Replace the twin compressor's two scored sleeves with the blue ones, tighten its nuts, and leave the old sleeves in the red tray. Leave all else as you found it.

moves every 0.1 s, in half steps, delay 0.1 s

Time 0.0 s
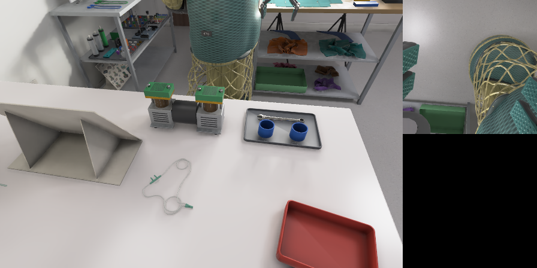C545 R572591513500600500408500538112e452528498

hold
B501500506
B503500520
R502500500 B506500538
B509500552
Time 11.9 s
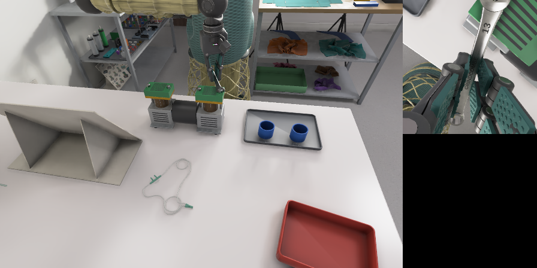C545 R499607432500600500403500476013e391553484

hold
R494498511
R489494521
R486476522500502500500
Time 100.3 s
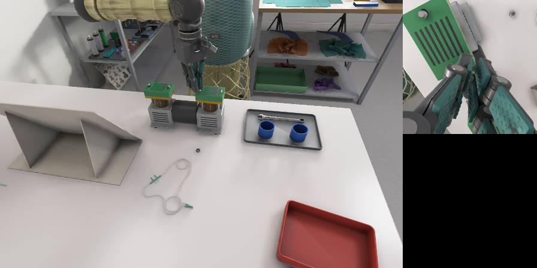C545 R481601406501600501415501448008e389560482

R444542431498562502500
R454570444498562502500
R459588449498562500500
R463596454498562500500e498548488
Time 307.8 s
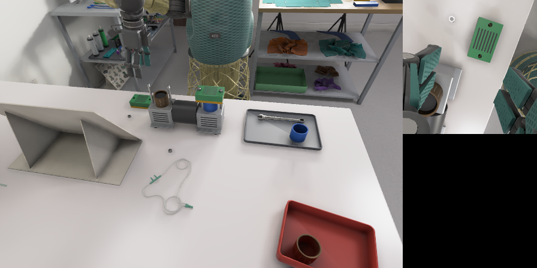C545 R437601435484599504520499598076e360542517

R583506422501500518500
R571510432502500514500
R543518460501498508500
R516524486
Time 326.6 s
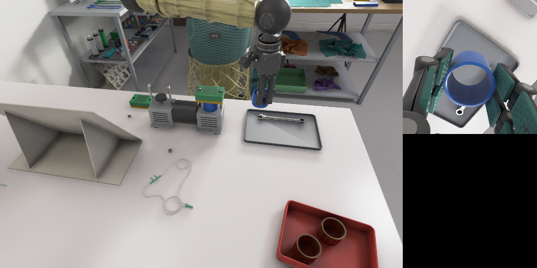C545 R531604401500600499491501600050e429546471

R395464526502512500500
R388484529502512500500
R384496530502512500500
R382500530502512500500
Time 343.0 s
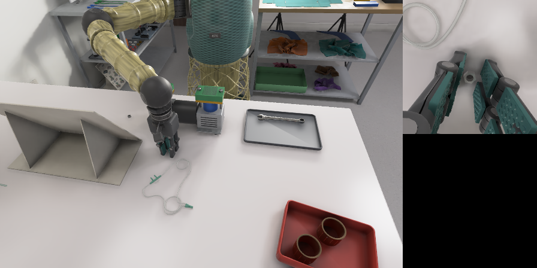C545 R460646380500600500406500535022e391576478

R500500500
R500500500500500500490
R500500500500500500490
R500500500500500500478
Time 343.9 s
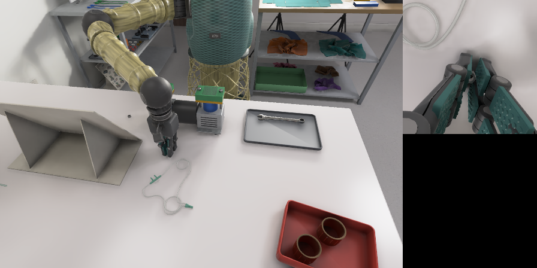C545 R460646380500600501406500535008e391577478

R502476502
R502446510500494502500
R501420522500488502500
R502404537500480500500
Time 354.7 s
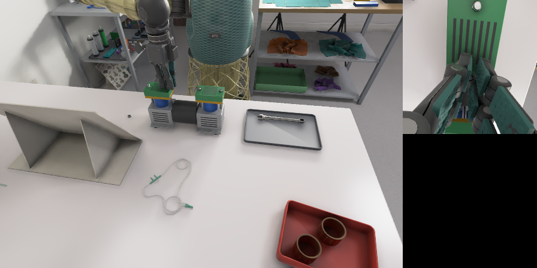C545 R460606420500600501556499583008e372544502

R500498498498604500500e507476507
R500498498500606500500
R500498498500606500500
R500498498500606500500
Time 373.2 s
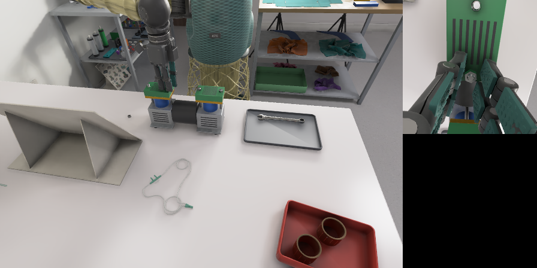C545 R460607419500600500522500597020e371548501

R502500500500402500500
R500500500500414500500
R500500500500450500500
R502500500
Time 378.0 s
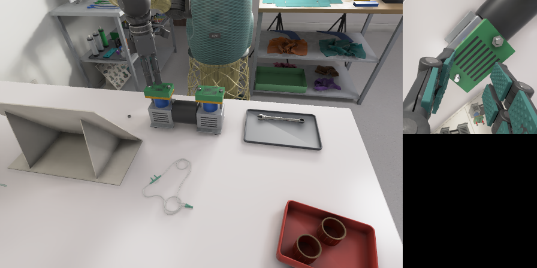C545 R443601423500600500546499411045e368529517

R421504516500406500500e438550535
R423510514500406500500e442552533
R433528512500406502500e454550525
R450548510502406502500e463550516
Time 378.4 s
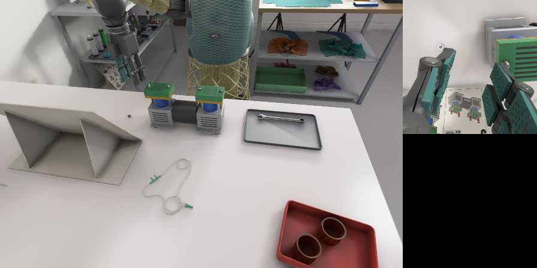C545 R427604426501600500593499463045e356540524

R462564508502406502500e468552509
R467576507500406502500
R469582507500406500500
R471580506500406500500
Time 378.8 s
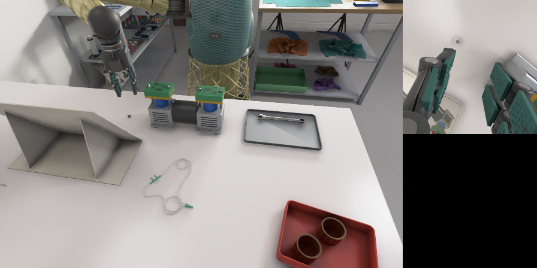C545 R418620428500600500594500534045e349551526

R475576506500410500500
R477574505498414502500
R483558503498432502500
R490536502500456500500
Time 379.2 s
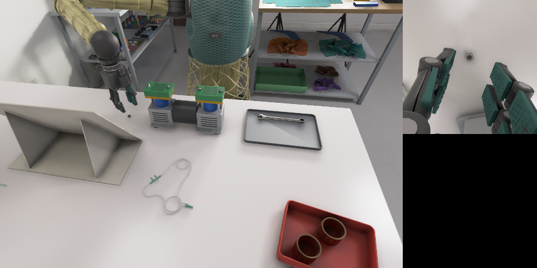C545 R413635428500600500557500582045e346560527

R495518503500476500500
R500506502
hold
hold
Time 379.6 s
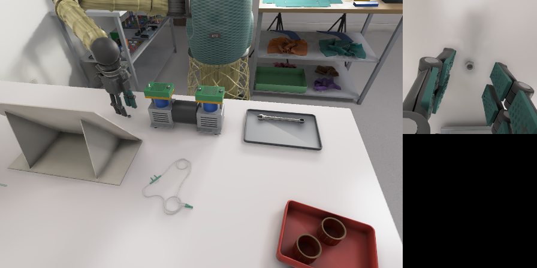C545 R413638429500600500548500588045e345561527

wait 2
R500524502500500500477e499516496
R500546502e497524493
R500544502
R500524500
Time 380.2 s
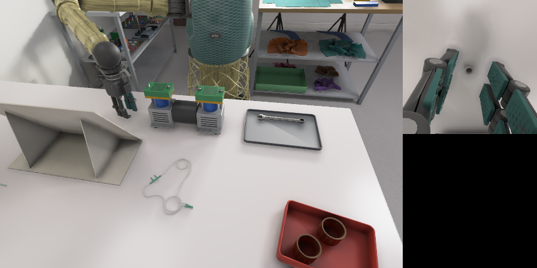C545 R412644429500600500548500588022e345565526

R502512500
R502508500
hold
hold
R500504500
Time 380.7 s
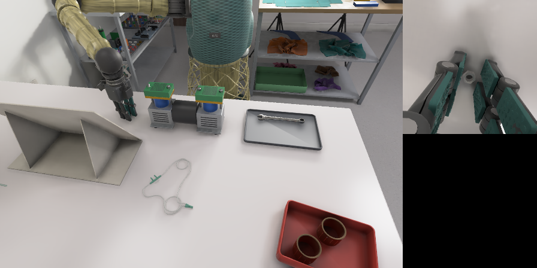C545 R412646429500600500548500588022e345565526

R500502500500500500490
R500500500500500500478
hold
hold
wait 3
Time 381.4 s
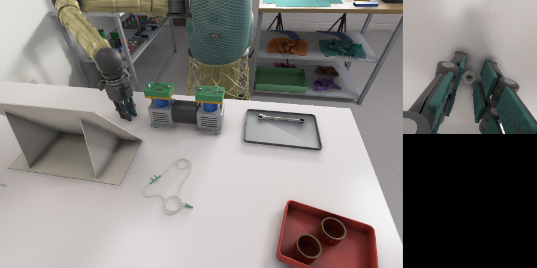C545 R412646429500600500548500588008e345565526

R502500500
R502498500
R502490500
R502476500500496500500
R506446499500478500500
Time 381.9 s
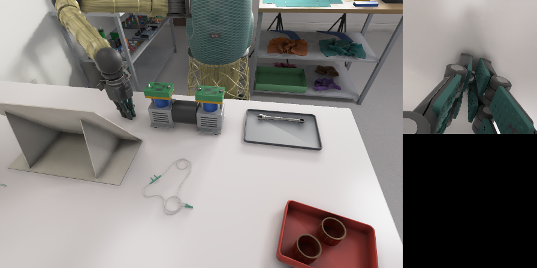C545 R412645429500600500548500588008e345564526

R510420498500452500500
R519412495500426502500
R526414492500410502500e514480488
R532418487502402500500
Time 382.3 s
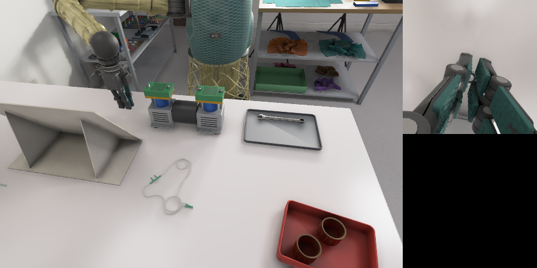C545 R415628428500600499507501600008e347559526

R537420485502400500500
R541420486500400502500
R543422484500400502500
R547432483500400500500e530484466
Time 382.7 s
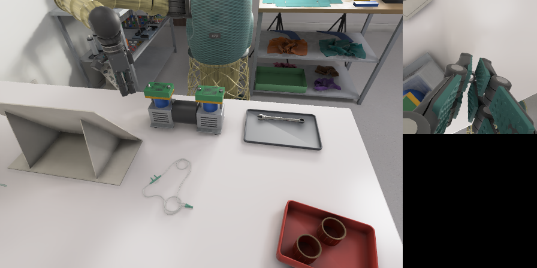C545 R423610425500600500436500577008e352553521

R556448480500400500500e532492461
R565470476500404500500e538496451
R569486474500412500500e540498450
R556494478500432500500e532500461
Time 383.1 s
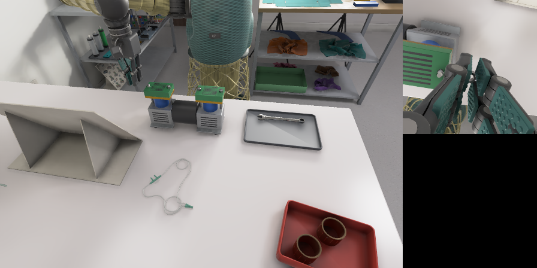C545 R436601420500600500401500513008e360552511

R536500487500456500500e522504473
R517498495498480500500
R506500499498494500500
hold
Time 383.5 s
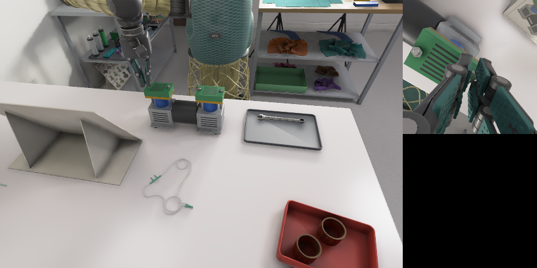C545 R443600418500600500401500485008e363552507

hold
hold
R498506510
R499514520
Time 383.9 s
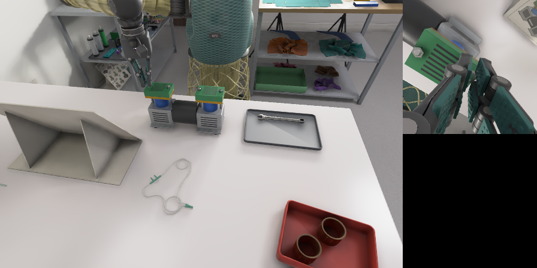C545 R443601418500600500401500485008e362552508

R498516526
R498516524
R500514514
R501514504
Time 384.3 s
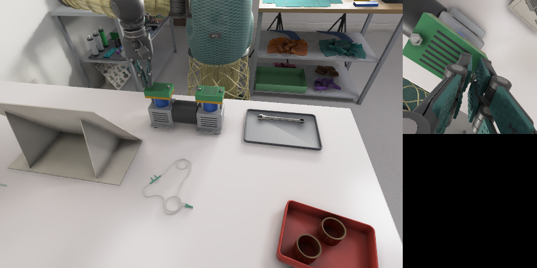C545 R442605423500600499401500485008e359554511

R500512500
R500510498500508500500
R500506498500542500500
R500506498500580500500
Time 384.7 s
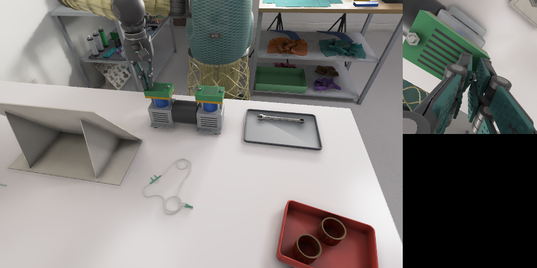C545 R442606423500600500400500499008e359553511

R500506498500598500500
R500506498500600500500
R500506498502600500500e504488503
R500506498500602500500
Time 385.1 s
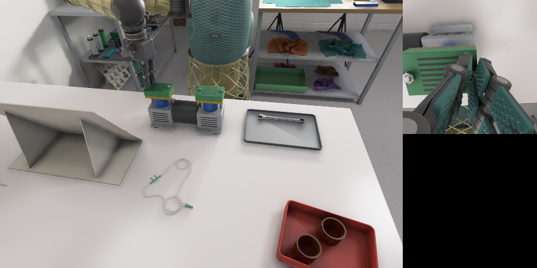C545 R442606423500600500426500567008e360549512

R500506498500602500500
R500506498500606498500
R502504498500606500500
R502504498500606500500
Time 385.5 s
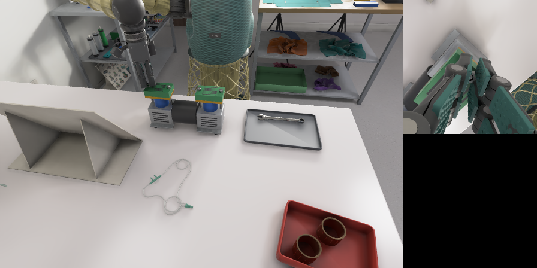C545 R442606423500600500495500600008e362544513

R502504498500606500500e505482505
R500504498500608500500
R500504498500606500500
R500504498500606500500
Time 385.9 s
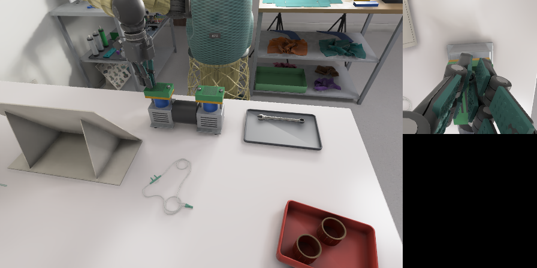C545 R442606423500600500568500573008e364539514

R500504498500606500500
R502504498500606500500
R502504498500608500500
R500504498500608500500e513474506
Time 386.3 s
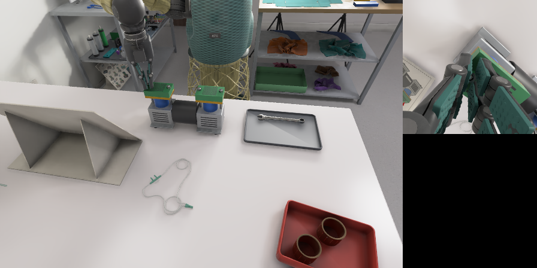C545 R442606423500600500600500502008e367532516

R500504498500606500500
R500502498500606500500
R502502498500606500500
R502502498500606500500
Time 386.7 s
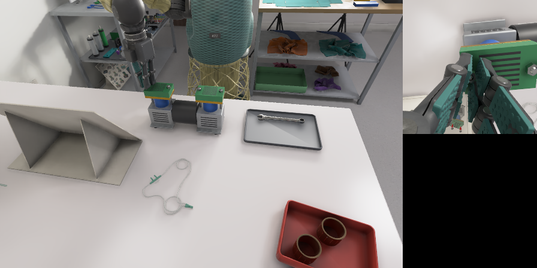C545 R442606423500600500571500429008e370526517

R500502498500606500500
R500502498500606500500e523466506
R500500498500606500500
R501498496500604500500
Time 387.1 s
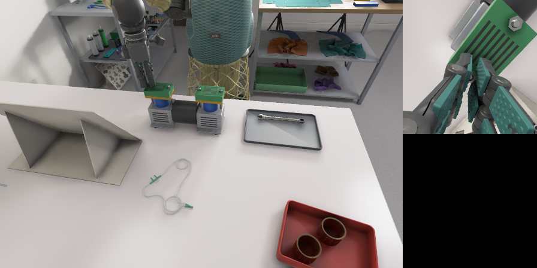C545 R442606423501600500498500400008e376517519

R503496496500604500500
R503494496500606500500
R500494498500574500500
R500492498500530502500
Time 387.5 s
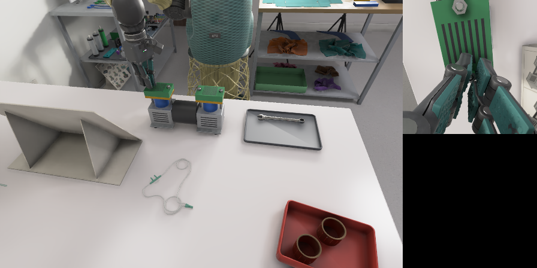C545 R442606423501600501434501425008e383509521

hold
hold
R501492496498500500512
hold
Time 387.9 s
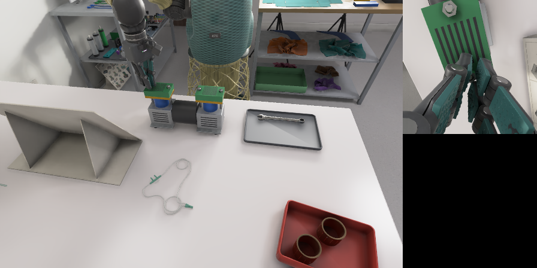C545 R442606423500600500431500427013e384508521

R502496498
hold
R502500500500486502500
R500500502500446502500
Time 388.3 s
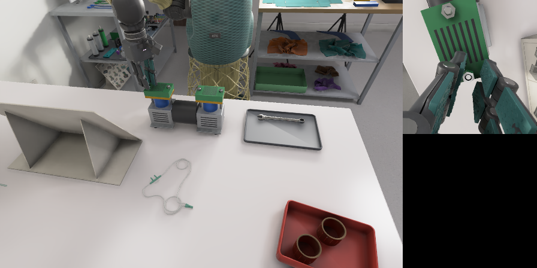C545 R442605423500600500434500425020e384508521

R500502502500410500500e459544492
R500502500500396500500
R500502500500394500500
R502500500500396500500
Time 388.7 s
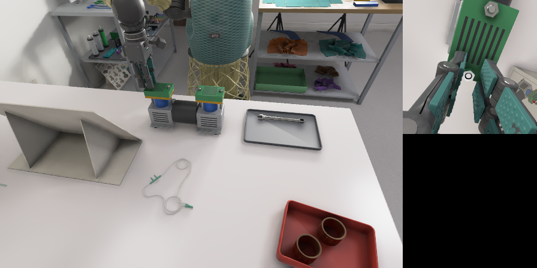C545 R442606423500600500502500400020e376518519

R502500500500394500500
R500502500500394502500
R500502500500394502500
R502500500500396500500e477542490
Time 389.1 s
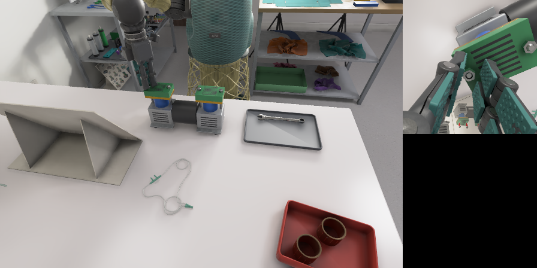C545 R442606423500600500574500432020e370526517

R502500500500394500500
R500502500500394500500
R500500500500394500500
R502500500500394500500
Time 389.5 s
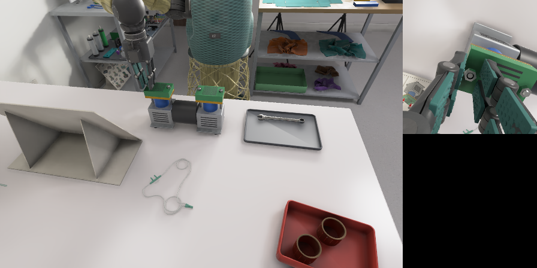C545 R442606423500600500600500507020e366534516

R500502500500396502500
R500502500500396502500
R502500500500394500500
R502500500500394500500e487534492
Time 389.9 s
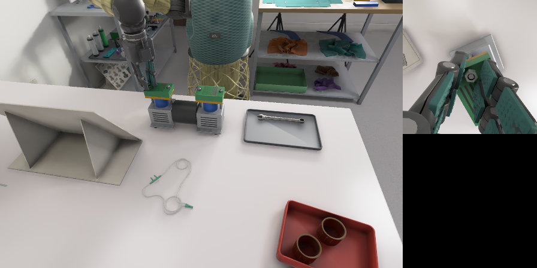C545 R442606423500600500565500576020e364539514

R502500500500396500500
R500502500500398500500
R500500500500400502500
R502500502500398502500
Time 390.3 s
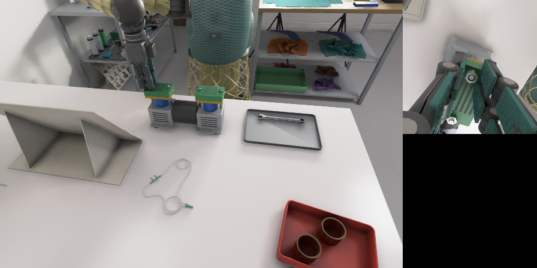C545 R442606423500600500492500600020e362545513

R502500500500398500500
R500502500500400500500
R500502500500400502500e495526491
R502500500500400502500
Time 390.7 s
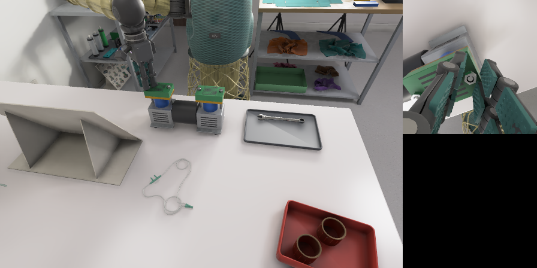C545 R442606423500600500425500566020e360550512

R502500500500402500500
R502500500500434500500
R500500500500474500500
hold
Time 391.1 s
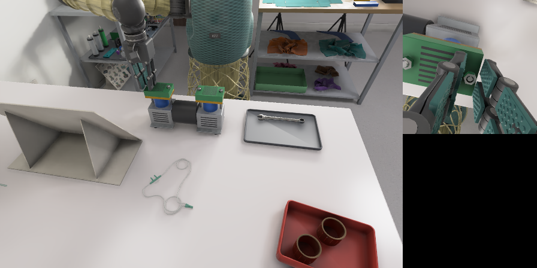C545 R442607423500600500403500522020e360553511

hold
R502500500500502500480
R502500500
hold
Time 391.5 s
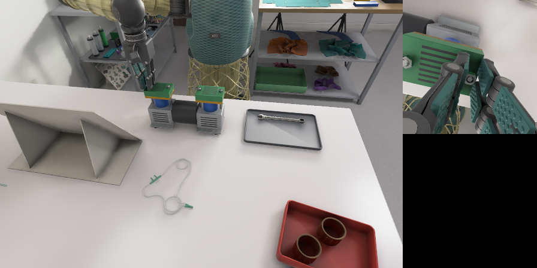C545 R442607423500600500403500523009e359553511

hold
R500498498500502500500
R500498498500534500500
R502498498500574500500
R502498498500596500500
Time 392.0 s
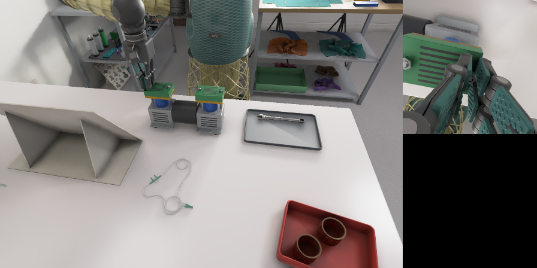C545 R442607423500600500408500540008e360551511

R502498498500600500500e504486503
R502498498500602500500
R502498498500604500500
R502498498500606500500
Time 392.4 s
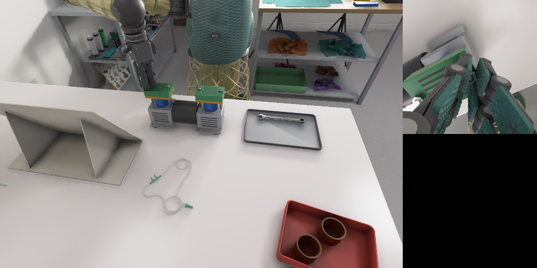C545 R442607423500600501461500592008e361547512

R502498498500608500500
R502498498500608500500
R502498498500606500500
R502498498498606500500e507478505
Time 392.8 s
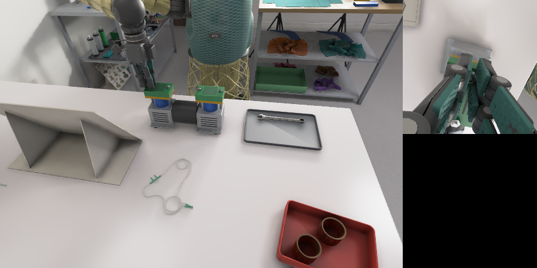C545 R442607423500600501540499592008e363541514

R502498498498606500500
R500498498500606500500
R502498498500606500500
R502498498500608500500
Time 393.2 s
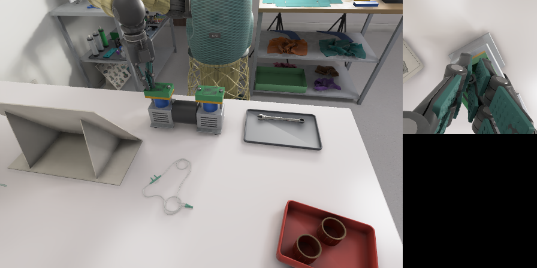C545 R442607423500600500593499535008e365536515

R502498498500606500500
R500498498500606500500e515472506
R500498498500606500500
R500498498500606500500
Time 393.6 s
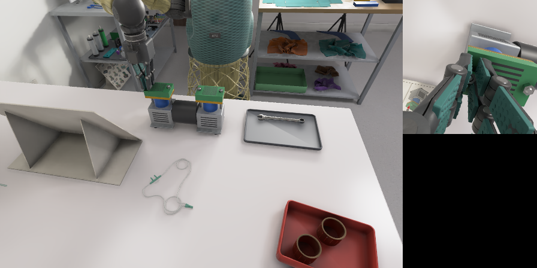C545 R442607423501600500590500457008e368529517

R503498496500606500500
R503498496500606502500e523464506
R500498498500608502500
R500498498498608500500
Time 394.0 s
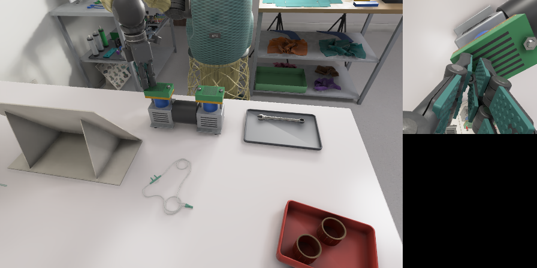C545 R442607423500600500533500405008e373521518

R500498498498606500500
R501498496500606500500
R501496496500606500500
R501496496500578500500
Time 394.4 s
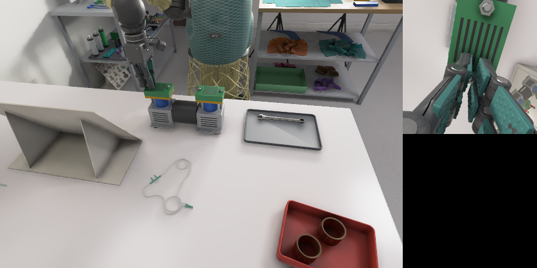C545 R442607423500600500455501411008e380512520

R500496498500536502500
hold
R500496498498502500500
hold
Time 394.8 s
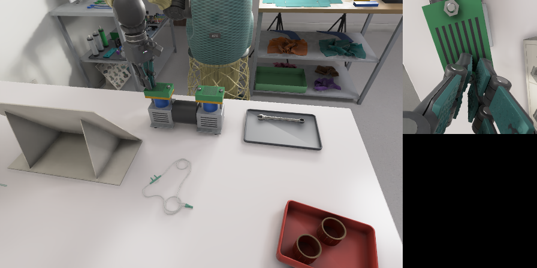C545 R442607423500600501434500425008e382510520

hold
hold
R500496498500500500512
R500496500
hold
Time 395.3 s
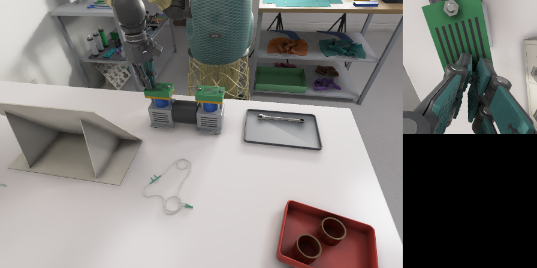C545 R442607423500600500434501425017e382510520

hold
hold
R502500500500472500500
R502500500500430502500
